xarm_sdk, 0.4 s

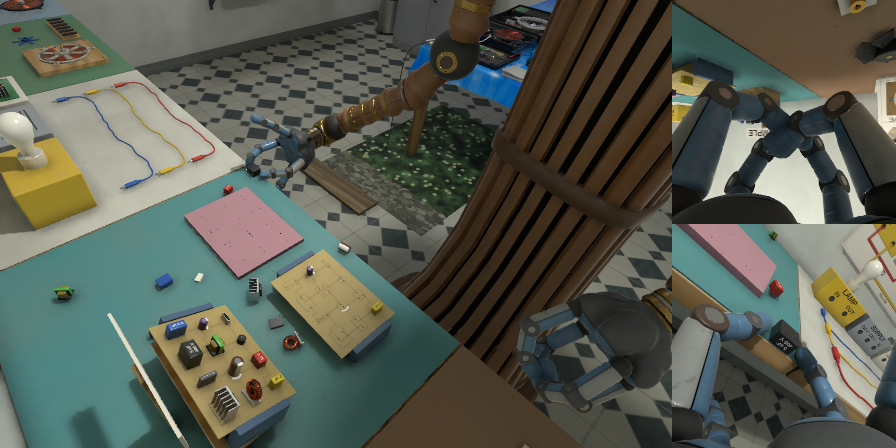R 450 -494 11, 98 18 -9, 18 -98 0, 43, tips 0 -31 179, 145 0 158, 0 31 178, -143 0 160. L 393 274 134, 72 -26 -64, -18 82 -54, 0, tips 0 -4 135, 8 6 152, -2 -6 153, -7 7 152. Base. Camera 765 309 652, -42 -57 -70, -84 54 6
right.set_servo_cartesian([450.1, -494.2, 10.6, -177.2, -85.1, 7.5])
right.set_gripper_position(187)
right.move_thumb(0.0, -31.5, 178.7)
right.move_index(145.4, 0.0, 157.9)
right.move_middle(0.3, 31.1, 178.4)
right.move_ring(-143.1, 0.0, 160.2)
left.set_servo_cartesian([393.1, 273.8, 133.8, -139.7, 33.2, -142.6])
left.set_gripper_position(0)
left.move_thumb(0.0, -3.6, 134.7)
left.move_index(8.0, 5.6, 151.7)
left.move_middle(-2.3, -5.8, 152.5)
left.move_ring(-6.7, 7.4, 152.1)
base.move(0.0, 0.0, 0.0)

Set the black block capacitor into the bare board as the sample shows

right.set_servo_cartesian([450.0, -494.2, 10.7, -177.2, -85.1, 7.5])
right.set_gripper_position(120)
right.move_thumb(0.0, -22.3, 178.7)
right.move_index(144.8, 0.0, 158.2)
right.move_middle(0.3, 24.1, 178.5)
right.move_ring(-146.8, 0.0, 156.6)
left.set_servo_cartesian([392.9, 273.8, 133.8, -139.7, 33.2, -142.6])
left.move_thumb(0.0, 8.8, 161.9)
left.move_index(8.1, -1.6, 28.4)
left.move_middle(0.8, -9.7, 26.6)
left.move_ring(-10.9, -1.6, 24.9)
base.move(0.0, -0.1, 0.0)
